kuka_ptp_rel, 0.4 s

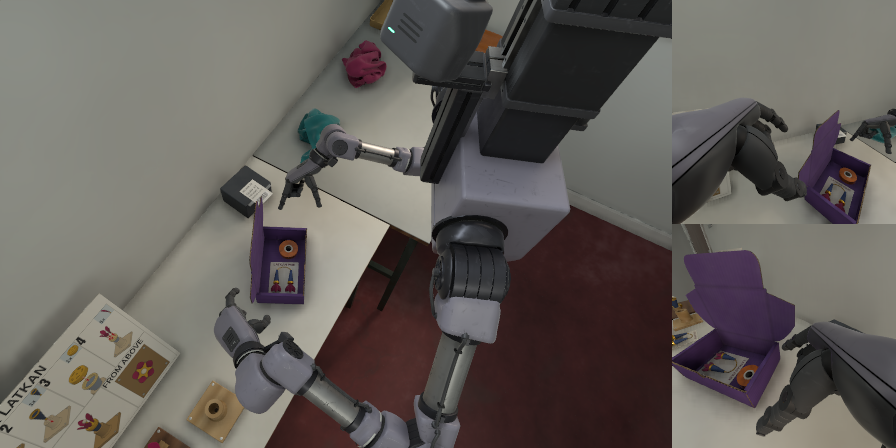R joints -14 9 119 45 -68 5, 386 -160 110, -11 61 -79, 99 17 0, 70, tips 15 -12 123, 26 104 125, 5 44 74, -11 40 66, -27 37 60. L joints -2 48 124 88 -56 5, 440 232 290, -8 -64 -76, -87 41 -26, 51, tips 15 -1 125, 25 -91 126, 5 -43 74, -11 -40 66, -27 -37 59. Torso joints 556. Base. Camera 281 532 1243, -1 -49 -87, -99 -11 7

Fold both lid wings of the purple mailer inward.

R: PTP_REL {A1 0.59, A2 3.76, A3 0.42, A4 6.08, A5 1.60, A6 -7.98}
R: GRIP(46.8)
R: SET_thumb({thumb_x -0.4, thumb_y 14.9, thumb_z 0.3})
R: SET_index({index_x -1.7, index_y -11.9, index_z 0.9})
L: PTP_REL {A1 1.33, A2 -3.51, A3 -1.10, A4 0.36, A5 -2.59, A6 -10.52}
L: GRIP(35.1)
L: SET_thumb({thumb_x 0.0, thumb_y -9.3, thumb_z 0.0})
L: SET_index({index_x -0.5, index_y 10.2, index_z 0.0})
